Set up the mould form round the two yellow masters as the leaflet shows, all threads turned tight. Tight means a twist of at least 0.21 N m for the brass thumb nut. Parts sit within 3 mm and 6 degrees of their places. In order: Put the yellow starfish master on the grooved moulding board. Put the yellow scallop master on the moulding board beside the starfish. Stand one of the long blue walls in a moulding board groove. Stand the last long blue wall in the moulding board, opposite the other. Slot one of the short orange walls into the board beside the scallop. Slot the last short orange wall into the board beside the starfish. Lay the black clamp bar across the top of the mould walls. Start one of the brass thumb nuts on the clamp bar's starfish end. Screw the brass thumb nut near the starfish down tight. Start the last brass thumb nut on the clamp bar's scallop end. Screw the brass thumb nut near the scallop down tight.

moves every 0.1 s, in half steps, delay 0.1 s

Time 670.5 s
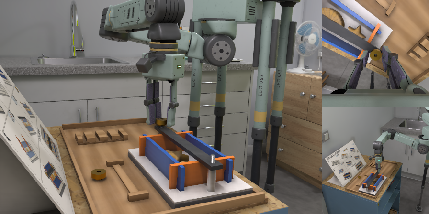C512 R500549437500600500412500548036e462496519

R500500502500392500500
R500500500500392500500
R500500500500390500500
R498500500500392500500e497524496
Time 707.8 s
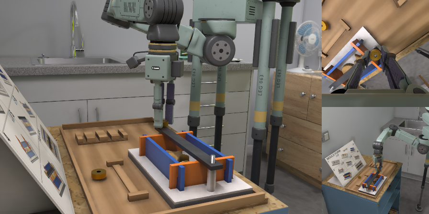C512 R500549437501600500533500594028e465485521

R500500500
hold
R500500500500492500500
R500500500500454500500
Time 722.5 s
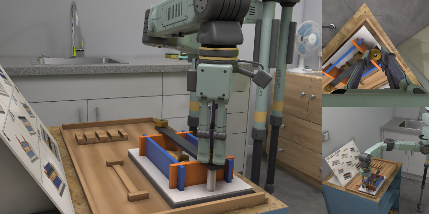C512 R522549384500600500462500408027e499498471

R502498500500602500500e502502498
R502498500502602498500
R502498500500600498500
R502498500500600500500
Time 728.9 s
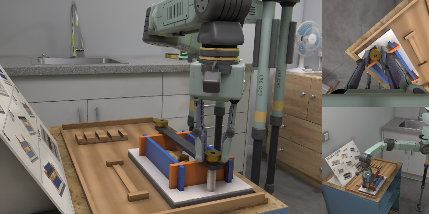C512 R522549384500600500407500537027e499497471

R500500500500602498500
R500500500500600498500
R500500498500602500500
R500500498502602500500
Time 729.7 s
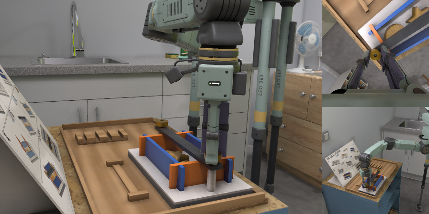C512 R522549384500600500533500594027e500495471

R500500498500558500500
hold
hold
hold
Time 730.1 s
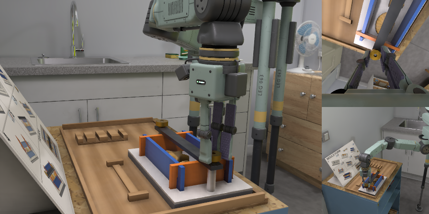C512 R522549384500600500572500570027e500494471

R500500498500458500510
R500500498500414500509
R500500498500396500500
R500500500500396500500
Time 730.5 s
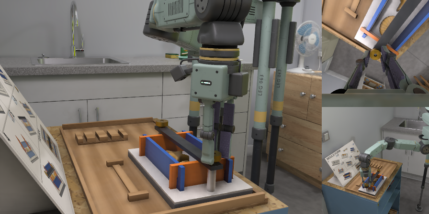C512 R522549384500600500547500588032e500494471

R500500500498398500500
R500500500498400500500
R500500502500398500500
R500500502500398500500
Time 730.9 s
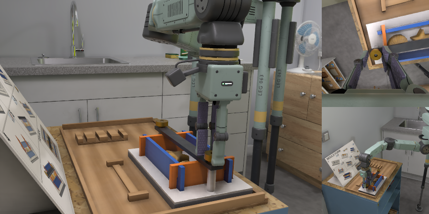C512 R522549384500600499472501596036e499496471

R500500500500398500500
R500500500500398500500
R502500500500400500500
R500500500500400500500
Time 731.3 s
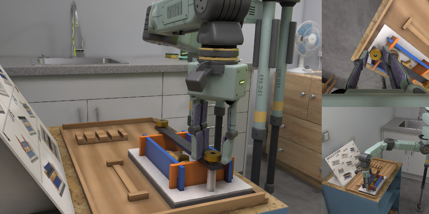C512 R522549384501600500412501548036e499497471

R500500500500398500500
R500500500498400500500
R500502500498400500500
R500500502500400500500
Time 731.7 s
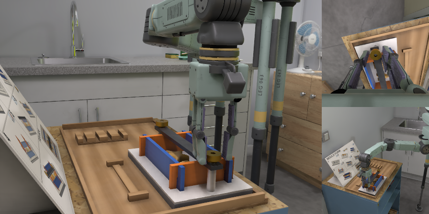C512 R522549384501600500403500474036e499498471

R500500502500400500500
R500500500500398500500
R498500500500400502500
R500500500498400500500
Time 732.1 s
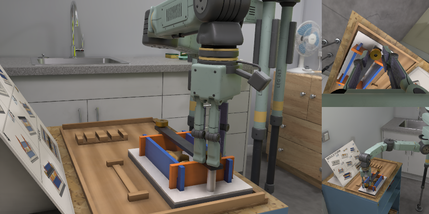C512 R522549384501600500449500414036e499499471

R500500500500398500500
R498500500500398500500
R500500500500398500500
R500500500500398500500
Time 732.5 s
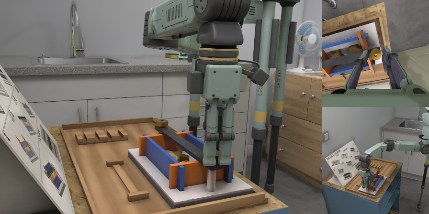C512 R522549384501600500523500403036e499500471

R500500500500396500500
R500500500498414500482
R500500500498484500500
R500500500500562500500
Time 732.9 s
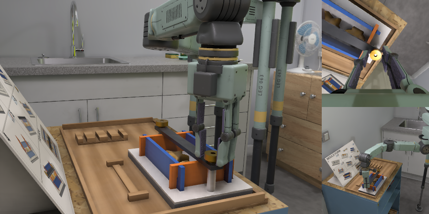C512 R522549384501600500582499443036e498500471

R500500500502594500500
R500500500502602500500
R500500500500602500500
R500500500500600500500
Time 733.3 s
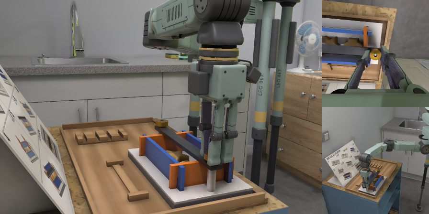C512 R522549384501600500536500407028e499500471

R500500500500602500500
R500500500502600500500
R500500500502602500500
R500500500500600500500
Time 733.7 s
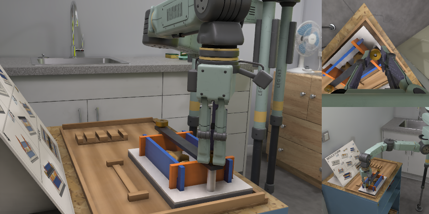C512 R522549384500600500461500408027e499499471

R500500500500602500500
R500500500500602500500
R500500500500600500500e500504500
R500500500500602498500
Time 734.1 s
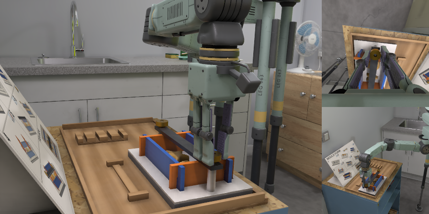C512 R522549384500600500408500460027e499497471

R500500500500602498500
R502500500500602498500
R502500500502602500500
R500500500502602498500
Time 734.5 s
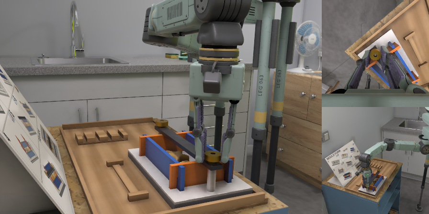C512 R522549384500600499407500535027e499498471

R500500500500600498500
R500500500500600500500
R500500500500602500500
R500500500500602500500
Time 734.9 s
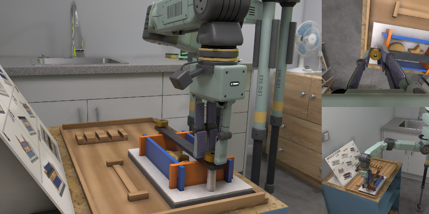C512 R522549384500600500458500591027e499496471

R500500498500602500500
R500500498500602500500
R500500498500600500500
R500500498500596500500
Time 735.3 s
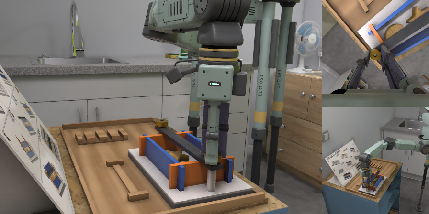C512 R522549384500600500533500594027e500495471

R500500498500558500500
hold
hold
R500500498500500498500
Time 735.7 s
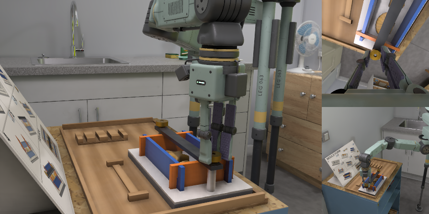C512 R522549384500600500571500570027e500494472

hold
R500500498500492500510
R500500498500456500509
R500500498500418500500
